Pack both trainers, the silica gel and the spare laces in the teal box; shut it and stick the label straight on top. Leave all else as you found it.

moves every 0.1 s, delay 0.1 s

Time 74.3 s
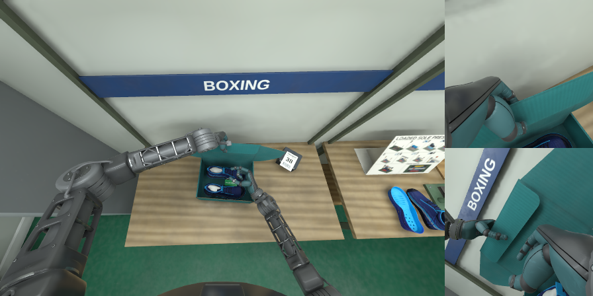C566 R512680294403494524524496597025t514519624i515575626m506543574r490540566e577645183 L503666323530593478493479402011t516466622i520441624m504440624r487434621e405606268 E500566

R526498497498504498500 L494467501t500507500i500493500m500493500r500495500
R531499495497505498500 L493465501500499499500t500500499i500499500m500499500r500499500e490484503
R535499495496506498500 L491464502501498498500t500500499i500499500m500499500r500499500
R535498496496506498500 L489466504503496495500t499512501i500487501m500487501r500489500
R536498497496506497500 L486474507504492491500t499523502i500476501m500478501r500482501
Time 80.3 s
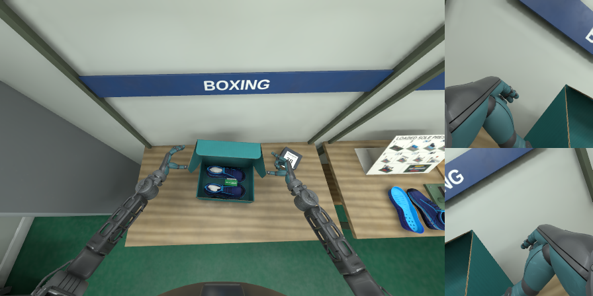C566 R559678309418541541540489591067t518491624i515602625m506543574r490540566e609632186 L452677316587540530528510405096t516510624i521396625m504396625r487395622e387632201 E500566

R505491519503481499500t498499500 L498491519504519502500
R498489518504481498500 L505489518504519502500
R492488517504481498500t498500500 L510488516504519501500e504497535
R489487516503481498500 L513487514504519501500e508498535
R488487516503482498500 L515487514504518501500e509498535
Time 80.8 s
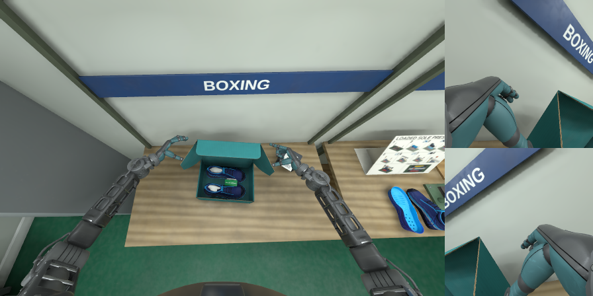C566 R558672318410541514507483598068t515490624i515602625m506543574r490540566e614631205 L453672324591541502494517402096t515511623i521396625m504396625r487395622e387630220 E500566

R487487515504482498500 L516487513504518502500e511496536
R484489510504482498500 L517488508503518502500
R481490504503482499500 L520489501503518501500
R477493498502486499500 L522493494503514501500
R474496493502492499500 L525496490502508500500
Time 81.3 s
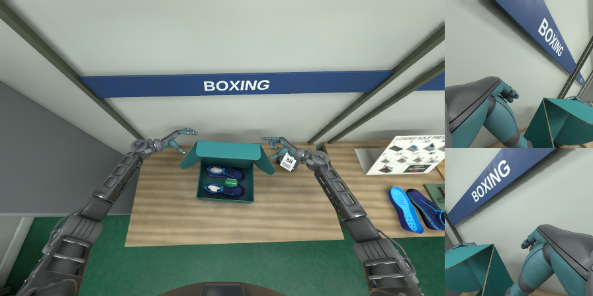C566 R550667322411543487475477594068t515490624i515602625m506543574r490540566e612630221 L462666327586544475463523410096t515511623i521396625m504396625r487395622e393628235 E500566

R473499492 L525499489501503500500
R475500494500499500500 L524500491500501500500
R481499498t501500500 L519499495
R490499499 L510499498t501499500
L503500499t501498501
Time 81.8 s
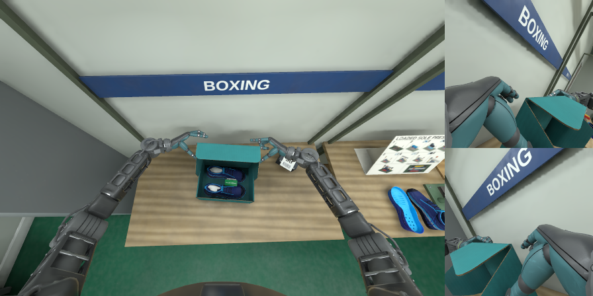C566 R539666319412545483470476592069t514489623i515602625m506543574r490540566e611631222 L473666323585544471458524413096t514512623i521396625m504396625r487395622e394629235 E500566

hold
Rt502501501
hold
Rt502504501i500498500 Lt501495501i500502500m500503500r500502500
R498501493501500500500t501513501i500489500 L500501493502500500500t501492501i500512500m500512500r500511500
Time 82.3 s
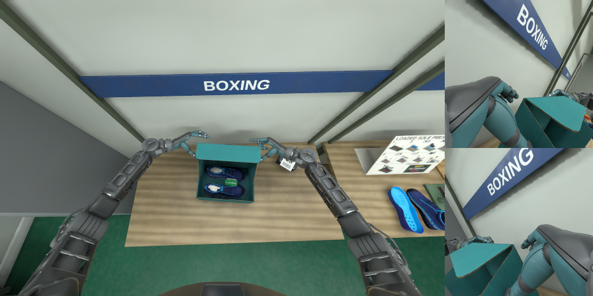C566 R538666319412544483470476592068t514489623i515601625m506543574r490540566e611631221 L474666323585544471458524412096t514510624i521396625m504396625r487395622e394629235 E500566

R496503482504500500500t501508502i501493502m500500499 L501504482504500500500i500512500m500512500r500511500
R495506473505500500500t501507502i501495501m500500498r500500498e501506474 L501507473505499500500t501499500i500505500m500505500r500509500
R494507470506500500500t501503502i500499501m500500497e500506471 L501507470506499499500t501497500i500500501r500506500
R494506471506500500500t501503501i500497500r500500497e500504471 L500507471506500499500t501492501i500502501m500499500
R494506470507500499500e499502471 L501508471506500499500m500501500
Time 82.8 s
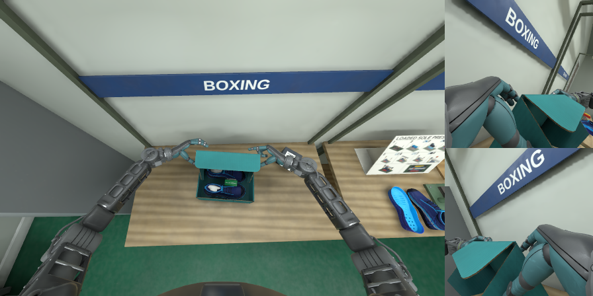C566 R536668306412546487470468590054t514499626i515592627m506544571r490540564e611632210 L474668311585546476458532415082t514503624i521406626m504405625r487409622e390631223 E500566

R495509471507500499500 L500511472507500499500t501492501i500505500m500503500r500503500
R496513472508500500500t501502500 L499514472509500499500t501495501m500503500
R498517474509500500500 L497516474510500500500t501496500i500503500m500503500r500503500
R499520475510500500500i500499500 L496518475509500500500t501496500i500503500m500503500r500503500
R501522477510500499500t501502500 L495518476509500499500t501503499i500497499m500500501r500497500e509509475
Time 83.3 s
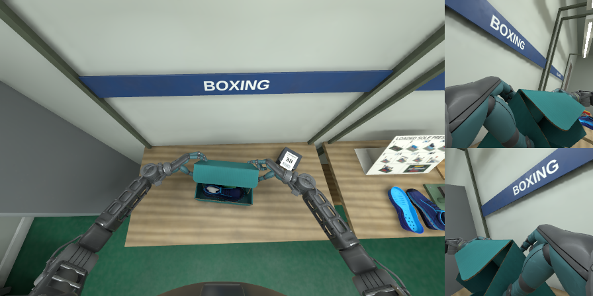C566 R535675293413549495469454584052t514501626i515591627m506543571r490540563e608635196 L473676297586549483459546421069t514494625i521412626m504409625r487413622e391634210 E500566

R503524479510500499500i500499500 L494517476510500499500m500499500r500495500
R504525481510500500500i500499500 L493518477510500499500t501505499
R504526483509500500500r500501500 L492520479510500499500t501503499
R504525486509500499500t500502500i500498500m500500499 L493521483509500499500t501502500
R504523488508499499500t500503500i500497500 L496522486508500500500i500501501
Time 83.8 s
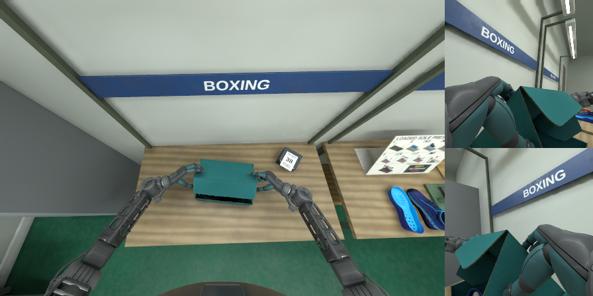C566 R537688284413550504469441574049t515502626i515590627m506543571r490541563e599639188 L470686286587550492460560431078t515500624i521407625m504408625r487408622e396638199 E500566

R502516492506499500500t500502500i500498500r500500499 L497515492505500500500
R501507497 L499506497t501499500
L500501500t501498500
Lt501496501m500501500
Rr500500501 L500500500t501492501i500502500m500502500
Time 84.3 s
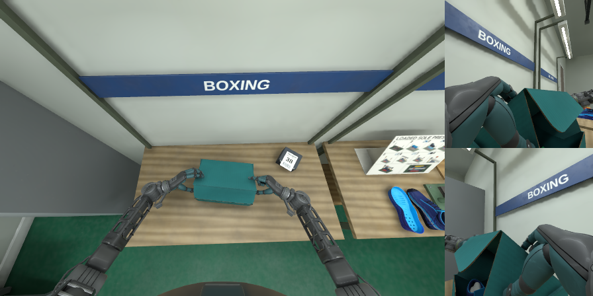C566 R538692282413549506469437571048t515504626i515590627m506543570r490541562e597640188 L469690284587550495460563434077t515500624i521408626m504408625r487408622e398639198 E500566

R500497495501498497500e502498495 L498498499501502502500t500494501i500501500m500501500r500499500
R500493489503495495500 L496496497501505504500t500499500i500499500m500499500r500498500
R500487481504492492500 L493493494502508507500t500505500i500496500m500496500r500496500
R500483476505490490500 L491491492502510509500t500501500i500501500m500502500r500502500
R500483477499492490500 L491487488499509509500t501495500m500503500r500504500
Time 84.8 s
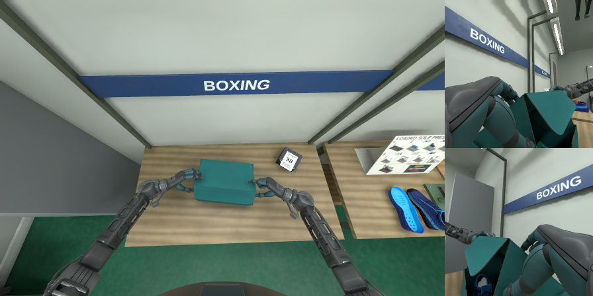C566 R538687275419558500455437563048t515504626i515590627m506543570r490541563e603635184 L466687281581558487447560440078t515499625i521407626m504406625r487405622e391635200 E500566

R498485482491497492500 L494483484494506509500t501480500i500511501m500507500
R496487486485501494500 L499483482491501507500t500501500i500499500m500501500r500501500
R496488488483503496500 L503485484489496503500t500504499i500500499r500501500
R496492493484507499500 L507491490490491498500m500499500e495494483
R496498498487511503500 L509497497493488494500e507504480
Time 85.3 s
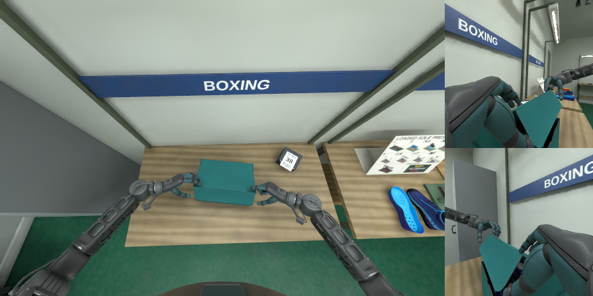C566 R537681267425565487451459577047t515504626i515589627m506543570r490541563e616625181 L465680274576562479444546431070t515495624i521411625m504410625r487410622e381626196 E500566

R495503501489514505500 L510501499495487492500e514510479
R494504503490515506500 L510502501495487492500
R494505504490514505500e489504488 L509504502497488492500
R495504504490514505500 L510508503501490492500
R495507505494512505500 L508512505504493493500
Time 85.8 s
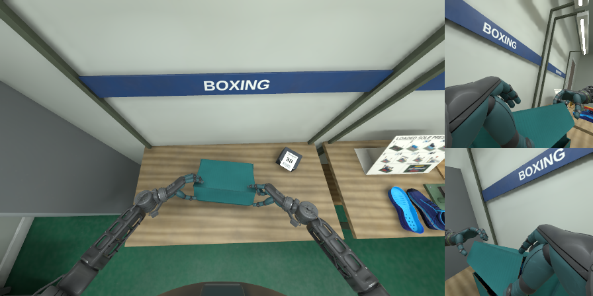C566 R534682269417555495476472593047t515504626i515588627m506543570r490541563e612626175 L471681275587549493467548419070t515496624i521411625m504411625r487410622e390632186 E500566

R494512507499509504500 L507515506507497494500
R494516509504505503500t500501500i500499500 L504516507507500496500
R495519510506502502500t500503500i500498500 L502517507506501498500t499499501
R497521508506500501500t500504500i500496500r500500499 L501518505504501499500
R499521506506500500500t500505500i500495500 L500519502504501499500t499498501
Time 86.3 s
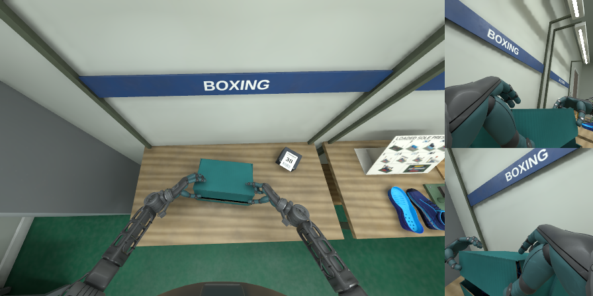C566 R532690273414550505486466593044t515506626i515586627m506543569r490541563e600634174 L473690278590543500472558424071t515497624i521411625m504411625r487410622e401640189 E500566

R500521502505500500500t500506500i500494500m500501500 L500519499
R499521498504499500500t500508499i500494499r500500499 L499519496
R499518496t500509499i501493499m500500499 L500515496499500500500
R499510497t500511499i500491499 L500507498
Rt501515498i501485498m500500499r500501498
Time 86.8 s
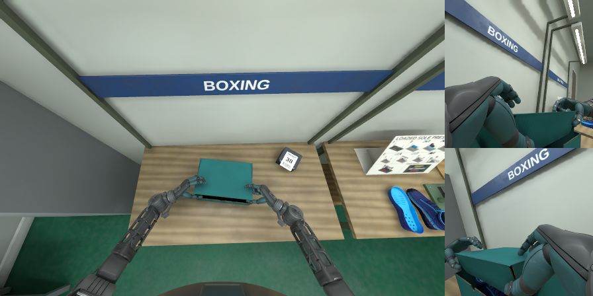C566 R532699273414550508486461591035t515512625i516581626m506544569r490541561e592638175 L473698277591542500472560425069t515495625i521411625m504411625r487410622e405642191 E500566

Rt501517497i501482497m500500498
Rt501511499i500487498m500500497r500500497 L500501500
R500505498498500500500t500505500i499491499m500500497r500501497 L500504498498499501500
R500510496497500500500t500501500i499494499m500500497 L500507497497499501500
R500508497497500499500t500501500i499496499m500501499 L500506497497499501500
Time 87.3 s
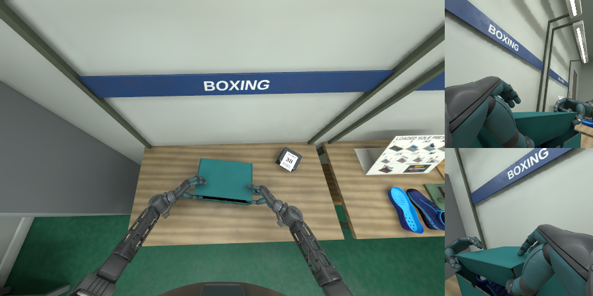C566 R531701272413550508486462592032t515515625i516579626m506544565r490542557e592638175 L473699276590543499472558423069t515495625i521411625m504411625r487410622e405642191 E500566

Rt501500500i500497500m500500501r500500501 L500502499
R501502499t499500500i500498500m500500503r500499503
Rm500499504r500499504
Rt499499500i499498500m500500504r500499504
Ri499499500m500500503r500499503
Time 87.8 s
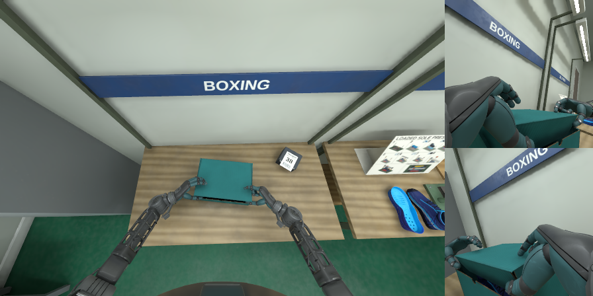C566 R531702272414550507486463592034t515513625i516580626m506544568r490541561e592638175 L473700276590543499472557422069t515495625i521411625m504411625r487410622e405642191 E500566

Rm500500503r500499502
Rt500501500r500499502
Rm500500502
hold
Rt500501500r500500501
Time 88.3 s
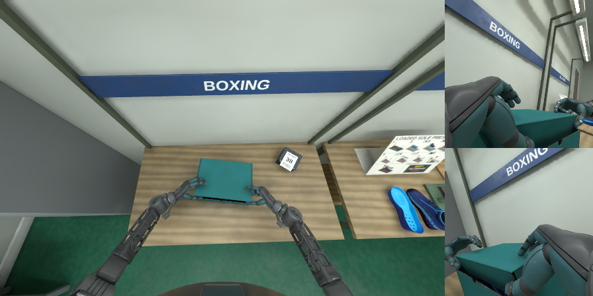C566 R531702271414550507486463592036t515511625i516581626m506544572r490540564e592638175 L473700276590543499472557422069t515495625i521411625m504411625r487410622e405642191 E500566

Rm500500501
R504500497i500499500 L500500497
R510501491 L499501489
R514504487 L499506486
R513508487 L499511489
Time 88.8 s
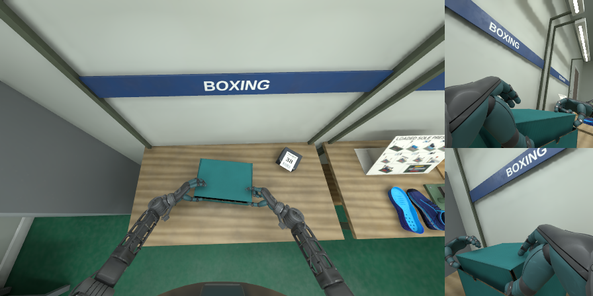C566 R535703268414551507486464592036t515512625i516581626m506544573r490540564e593637173 L473701272590544499472557422069t515495625i521411625m504411625r487410622e405641188 E500566

R509512492 L500514496
R504516496t500492500i499509500m500500502r500500502 L500516499
R501519499i499511499 L500517500
R500519500i499511499 L500516500
R500514500i500507499 L500511501
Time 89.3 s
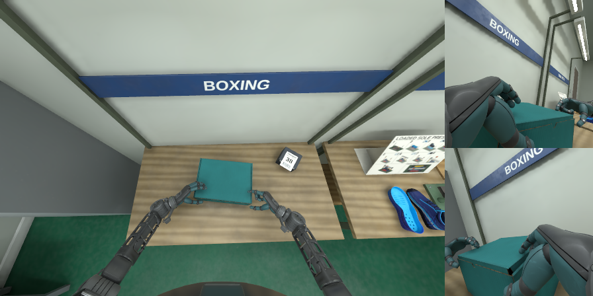C566 R537711266414550507486463592047t515505625i515591625m506544574r490540566e591639176 L473709271590543500472557422069t515495625i521411625m504411625r487410622e409643192 E500566

R499507500 L500505500
R499502500i500501500
Ri499499500
Ri499498500
R503494499i499497500 L500499500
R509482497 L498497500
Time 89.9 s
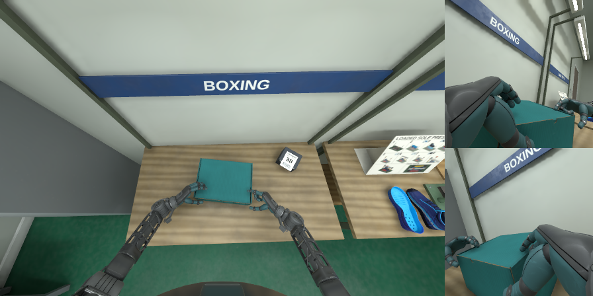C566 R537712266414550507486463592050t515504625i515593625m506544574r490540566e590639176 L473710271590543499472557422069t515495625i521411625m504411625r487410622e409644192 E500566

R516470495501500499500t500510500i500487501e516485482 L497494499
R520463494502499498500i501486501e520480478 L496493499
R519468495506498494500t500510499i501488500 L495491499
R516480498510497490500t500509500i501489500 L495489499
R511491501513497488500t500509500i500494500 L494488499
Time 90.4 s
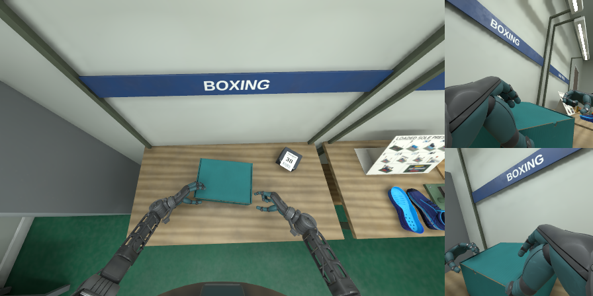C566 R546698264417556508481459589032t515514624i515578626m506544574r490540566e599631167 L471706271590543499472557422069t515495625i521411625m504411625r487410622e406642190 E500566

R509496502514496487500t500509500i500495500 L493488499
R510497502514496486500t500501500 L494488499
R511497502513496485500t501507498i501487497m500500499r500500499 L494488499
R511499502513496486500t500503500i500496500m499500500 L494488499
R511500503513496486500t501512498i501489498m500500499 L493487500501500501500
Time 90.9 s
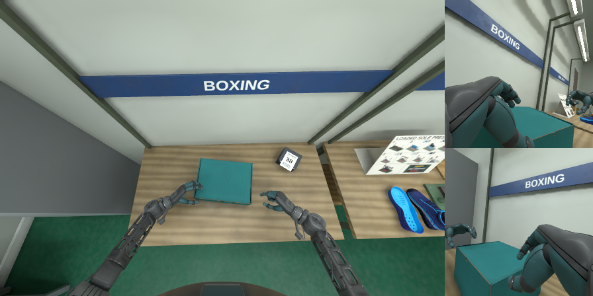C566 R552696265433572519463446576016t515524624i516566624m506544574r490540566e601628165 L468700270590544499472557422069t515495625i521411625m504411625r487410622e401639186 E500566

R512501505513496486500t499500501i499503501m500500501 L492487501501501502500t500491499i500513500m500512500r500511500
R512502505513495486500t500508498i500492498m500500499 L493487501501501504500e490493495
R513503505514495486500t499496501i499505501m500500501r500500501 L494489503501501505500t500490499i500513500m500512500r500512500
R513503505513495486500 L496491503501501505500t500489500i500512500m500512500r500512500
R513504505513495486500 L496493504501501505500t500490500i500511500m500512500r500513500
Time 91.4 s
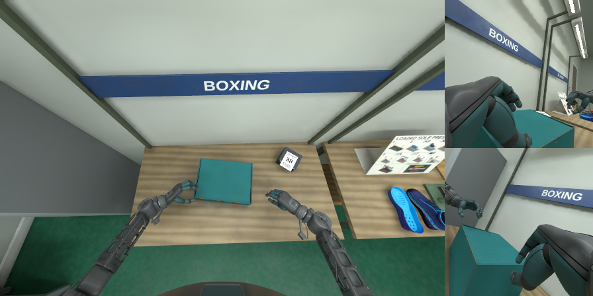C566 R559697268450580533443441557009t515529623i515564625m506543574r490540566e601628165 L464694271587549499467556424047t515486624i521425625m504423625r487422622e396635185 E500566

R514504506513495486500e496503500 L497495504501501505500t500490500i500511500m500512500r500513500
R514505506513495486500e495504501 L497496504501501506500t500490500i500511500m500512500r500512500
R514506507513495485500i500501500e497503502 L497496505501501506500t500491500i500504500m500505500r500506500
R514507508512495485500e498503504 L497496505501501506500t500490500i500505500m500505500r500505499
R514507508512495486500 L497496505501500505500t500497499i500503499m500502499
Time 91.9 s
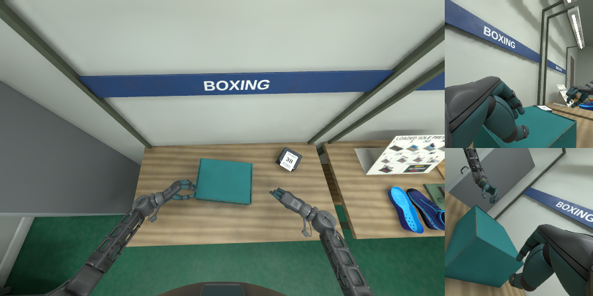C566 R567700272468581549424447538015t515526624i515568625m506544575r490540566e599630166 L462692273581558498460554425016t515471624i521439625m504439626r487439622e391632186 E500566

R514507507512494486500 L497497505502501505500t501487496i499511497m500507498
R515507507512494485500 L498498505502501506500t500497499i500502499m500501499
R515508508512494485500 L498497506502501506500t501486496i500506498m500504499
R514509508512494486500 L498497506501500506500t499503502i500495502m500498501
R514509508512494486500 L498498507501500505500t500497499i500501500m500501500
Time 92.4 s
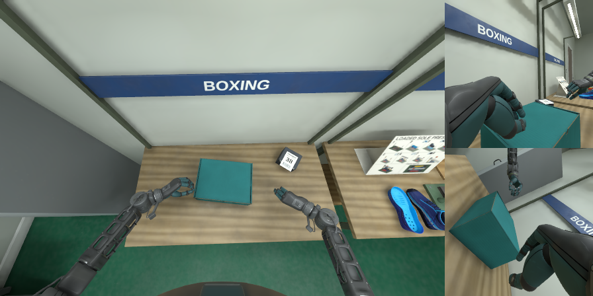C566 R575704277482575564409463518015t515526624i515568625m506544575r490540566e598632168 L461691276575566499454551428000t516458621i521446623m504444624r487441621e386629188 E500566

R515508509512494485500 L498498507502501505500t500508503i500496502m500498501
R511506507509495488500 L498499505502501504500t500504502m500498501
R505503504 L499500502
R501501501501499499500 Li500499500
hold
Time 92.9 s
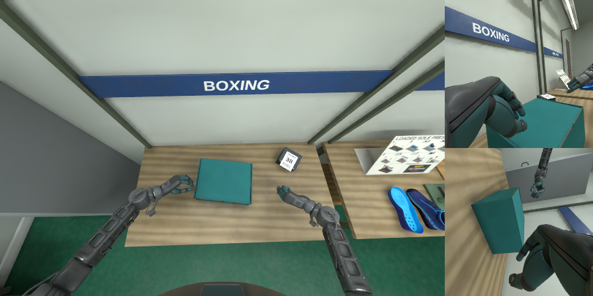C566 R581707281490567573403478506015t515526624i515568625m506544575r490540566e598634171 L460690279571571500450550429008t515464624i521442626m504442625r487441621e385628190 E500566

hold
R505504503505498494500 L499500503501500503500
R511508507510495488500 L499499506502500505500
R514509509512493485500 L498499508502501505500
R514509509511493485500 L498499507502501505500
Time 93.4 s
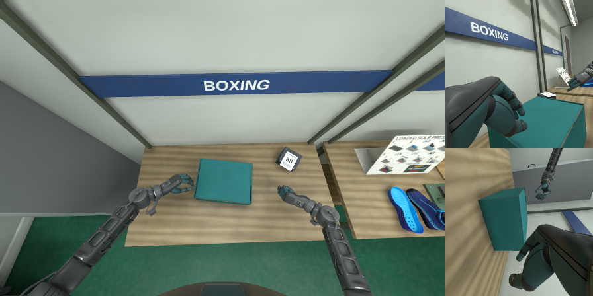C566 R584709283493561579401489500015t515526624i515568625m506544575r490540566e597635173 L459690280567574501448549430008t515465625i521442625m504442625r487441621e383627192 E500566

R513509509511493485500 L498500507502500506500
R513509509511493485500 L498500507502500506500
R513509509511493485500 L498501508502500505500
R513509509511493485500 L499501508503501505500
R512509509511493485500 L499501508503501505500
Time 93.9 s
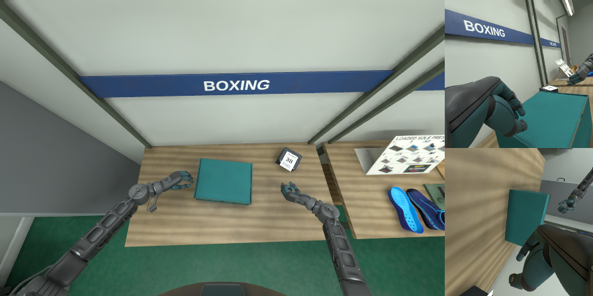C566 R591713288496544590402517487015t515526624i515568625m506544575r490540566e596638178 L458691284560580503442546432008t515465625i521442625m504442625r487441621e380626196 E500566

R512509509510493485500 L499500508503500505500
R511509508510493485500 L499501508502500505500
R511509508510492485500 L499502508502500506500
R511509508510492485500 L498502509503500506500
R511508508510492485500e495506511 L498501508503500505500
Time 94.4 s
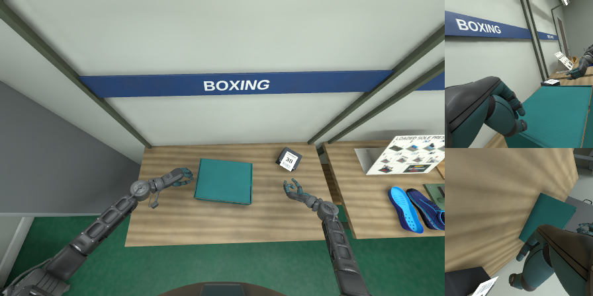C566 R597717293493528596413546480015t515526624i515568625m506544575r490540566e595640184 L457692289551586507438543435008t515465625i521442625m504442625r487441621e379624200 E500566

R510508507510492485500e495506511 L499502508503500505500e500500505
R508508508510492484500 L498502509503500505500
R509507508510492484500 L499502509503500505500
R509507507509492485500 L498503508503500505500
R508507507509492485500 L499503508503500505500
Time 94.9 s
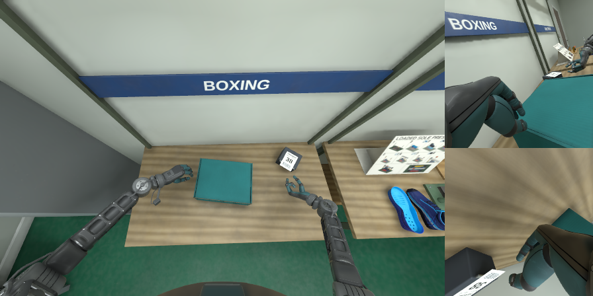C566 R602720297484512598433571480015t515526624i515568625m506544575r490540566e593642190 L456693293543589512434541437008t515465625i521442625m504442625r487441621e378624204 E500566

R508507507509492484500 L499503509503500505500
R507507507509492484500 L499502510503500505500
R507507506508492484500 L498502509503499505500
R506506505508491484500 L499503508503499505500
R506505505508491484500 L499503508503500505500
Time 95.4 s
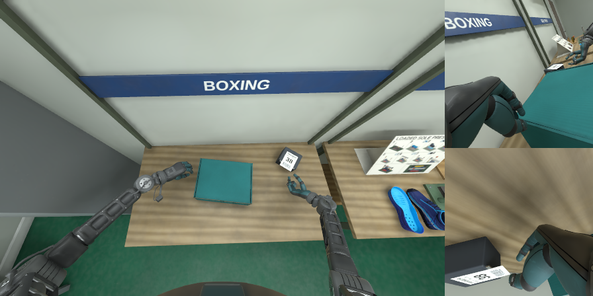C566 R605723300471503596459590485015t515526624i515568625m506544575r490540566e593643196 L455694298535592517431538439008t515465625i521442625m504442625r487441621e377623208 E500566

R506504505508491485500 L499503508502500504500
R505504505508491485500 L499502506502500504500
R505504504508491484500 L499502505502500503500
R504504504507491484500 L499501505502500503500
R503504503506493487500 L499502504
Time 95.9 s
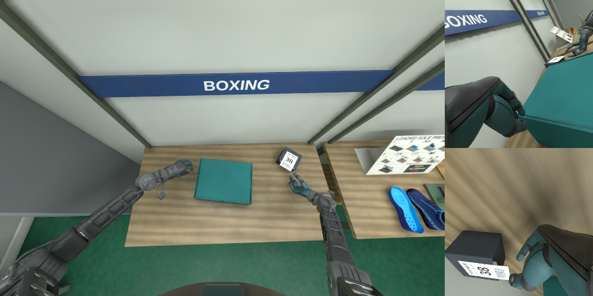C566 R607726303455499590488599495015t515526624i515568625m506544575r490540566e593643201 L454696302529594521428535440008t515465625i521442625m504442625r487441621e378622211 E500566

R503502503505495491500
R501502501502497495500 L500501501500500501500
hold
hold
hold
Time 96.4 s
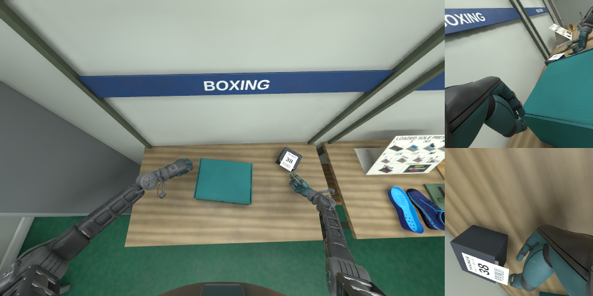C566 R608727303449500586500600500015t515526624i515568625m506544575r490540566e593643203 L454696303527594521427534441008t515465625i521442625m504442625r487441621e378622212 E500566

R496500508
R492500516
R488499521
R488500520
R489500519
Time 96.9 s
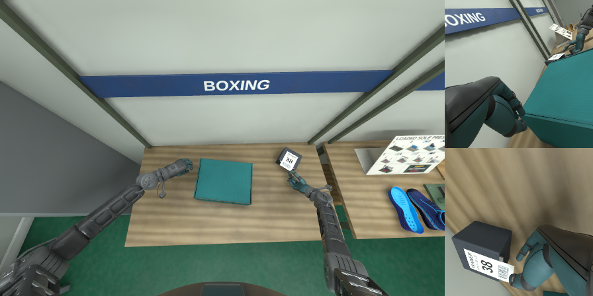C566 R604726310449500586500600500015t515526624i515568625m506544575r490540566e592644208 L454696303527594521427534441008t515465625i521442625m504442625r487441621e378622212 E500566

R491500517
R494500510
hold
hold
Rt501505500i500496500
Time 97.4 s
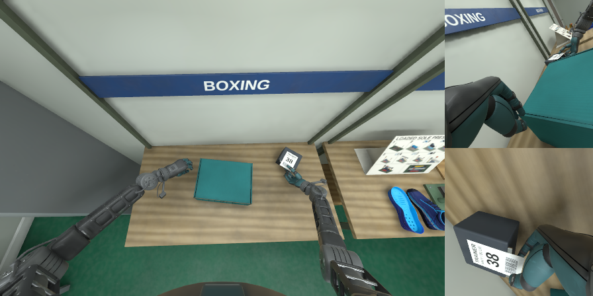C566 R601726315449500586500600500015t515526624i515568625m506544575r490540566e591644212 L454696303527594521427534441008t515465625i521442625m504442625r487441621e378622212 E500566

hold
Rt501505500i500496500
Rt500504500i500496500
Rt500504500i500496500
Rt499504500i500495500
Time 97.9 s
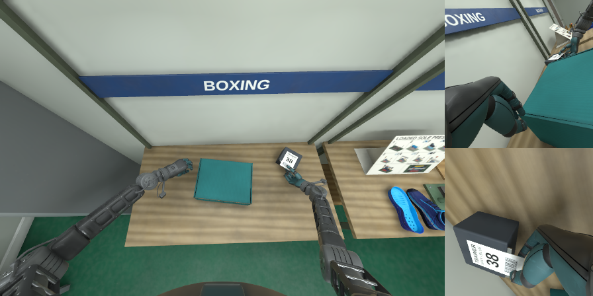C566 R601726315449500586500600500006t515532624i516562625m506544575r490540566e591644212 L454696303527594521427534441008t515465625i521442625m504442625r487441621e378622212 E500566

Rt499504500i500495500
Rt500504500i501495500
Rt500504500i500495500
Rt500505500i500495500
Rt500504500i500495500
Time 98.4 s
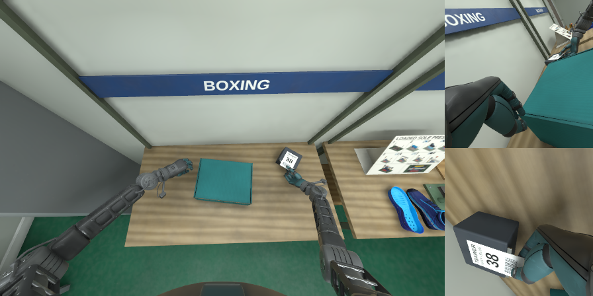C566 R601726315449500586500600500000t515538624i516555626m506544575r490540566e591644212 L454696303527594521427534441008t515465625i521442625m504442625r487441621e378622212 E500566

Rt500505500i501495500
Rt501504499i501495499m500500499r500500499
Rt501508497i502492497m500500497r500500497
Rt501512495i502489495
Rm500500497r500500497
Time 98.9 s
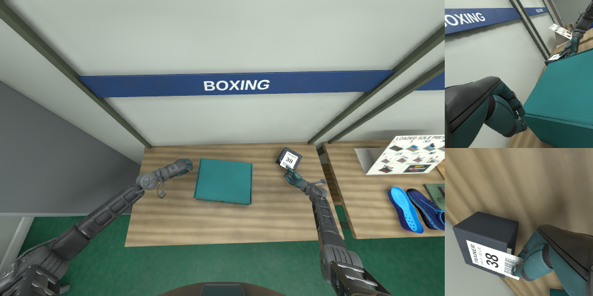C566 R601727315449500586500600500000t515539625i517551625m506544572r490540564e591644212 L454696303527594521427534441008t515465625i521442625m504442625r487441621e378622212 E500566

Rt501517495i501488496m500500497r500500497
R500499500t501516495m500500497r500500497
R497494496i502490496m500500497r500500497
R494489491i502488495m500500497r500500497e497502477
R491485486i502487495m500500497
